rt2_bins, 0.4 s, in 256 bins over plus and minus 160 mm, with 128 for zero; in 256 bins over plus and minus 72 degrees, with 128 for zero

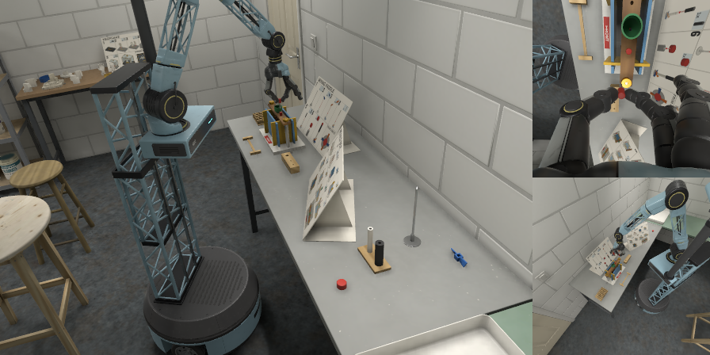R 434 426 278, 1 0 -100, 89 45 1, 8, tips 0 -17 176, 30 95 176, 0 15 178, -30 95 176. Base. Camera 855 -1483 1034, -23 82 -52, 97 21 -11

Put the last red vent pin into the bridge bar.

0 100 202 139 128 128 128 255 128 128 128 128 128 128 128 128 128 128 128 128 128 128 128
